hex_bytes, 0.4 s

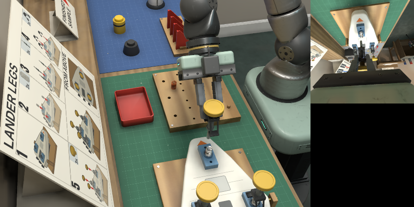R 124 588 538, 13 71 -69, 98 0 19, 21. Camera 796, 1 72 69, 100 -1 0

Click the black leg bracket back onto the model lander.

84D80C8C67AF7FF7D8FFF
